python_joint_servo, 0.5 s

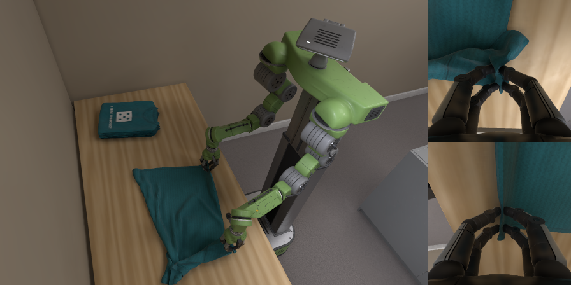R joints -10 -47 65 79 39 -116 54, 359 -150 848, 4 0 -100, 99 -10 4, 0, tips 19 -3 147, 18 13 147, -18 11 147, -18 -5 147. L joints 16 -31 68 61 41 -118 20, 429 296 861, 4 0 -100, -100 7 -4, 1, tips 18 3 147, 18 -13 147, -18 -6 147, -18 9 147. Torso joints 775. Base. Camera 786 706 2100, -31 -60 -74, -92 37 8
right.servo_j([-0.169, -0.819, 1.140, 1.372, 0.675, -2.030, 0.947])
right.gripper.move(0.000)
right.move_thumb(0.019, -0.003, 0.147)
right.move_index(0.018, 0.013, 0.147)
right.move_middle(-0.018, 0.011, 0.147)
right.move_ring(-0.018, -0.005, 0.147)
left.servo_j([0.284, -0.535, 1.188, 1.060, 0.712, -2.068, 0.350])
left.gripper.move(0.001)
left.move_thumb(0.018, 0.003, 0.147)
left.move_index(0.018, -0.013, 0.147)
left.move_middle(-0.018, -0.006, 0.147)
left.move_ring(-0.018, 0.009, 0.147)
torso.move(0.775)
base.move(0.000, 0.000, 0.000)

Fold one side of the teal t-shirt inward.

right.servo_j([-0.117, -0.843, 1.270, 1.456, 0.730, -2.148, 0.863])
right.move_thumb(0.019, 0.025, 0.130)
right.move_index(0.018, -0.026, 0.123)
right.move_middle(-0.018, -0.026, 0.123)
right.move_ring(-0.018, 0.031, 0.122)
left.servo_j([0.309, -0.673, 1.435, 1.165, 0.840, -2.227, 0.489])
left.gripper.move(0.000)
left.move_thumb(0.018, -0.024, 0.129)
left.move_index(0.018, 0.025, 0.123)
left.move_middle(-0.018, 0.033, 0.120)
left.move_ring(-0.018, -0.028, 0.122)
